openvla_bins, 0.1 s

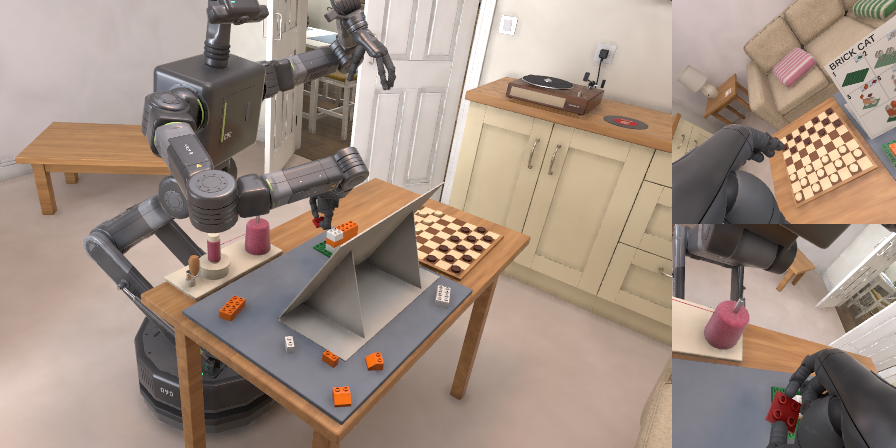R -41 0 1299, -8 87 48, -38 -48 79, 16, tips 17 25 107, 17 67 108, 6 45 63, -10 42 56, -22 42 51. L 90 -403 1470, -8 87 49, -84 -32 43, 96, tips 15 12 123, 21 -106 124, 4 -106 125, -13 -107 122, -28 -104 102. Base. Camera 785, 8 -87 -49

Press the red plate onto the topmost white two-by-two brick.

134 127 143 129 116 121 1 128 128 128 128 128 128 128 128 128 128 128 128 128 128 128 128 128 128 128 128 128 255 128 128 128 128 128 128 128 128 128 128 128 128 128 128 128 128 128 128
